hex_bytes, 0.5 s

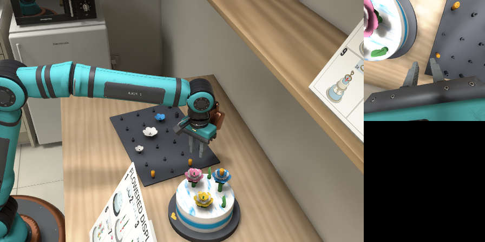R 64 858 949, 0 100 -1, -78 1 63, 28. Camera 982, 1 61 79, 100 -1 0

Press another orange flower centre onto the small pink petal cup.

73097BA298037F07CDBDA
